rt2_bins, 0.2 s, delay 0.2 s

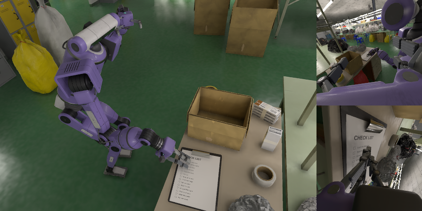R 660 -396 49, 81 -12 -57, 57 -8 82, 3. L 273 210 490, 41 -91 -7, -91 -41 3, 128. Camera 673 -983 1017, -16 70 -69, 99 15 -7

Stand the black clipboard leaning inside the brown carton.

0 130 128 126 128 128 128 242 128 128 128 128 128 128 0
